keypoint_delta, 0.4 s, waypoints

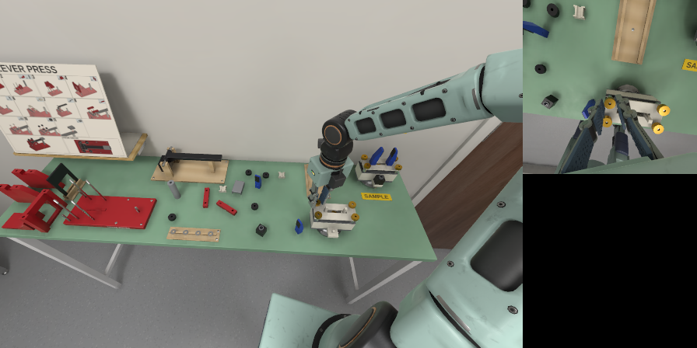R 178 589 382, 0 100 0, 94 0 35, 25. Base. Camera 711, 0 77 64, 100 0 0

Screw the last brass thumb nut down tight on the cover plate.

R500500500507500505493500495
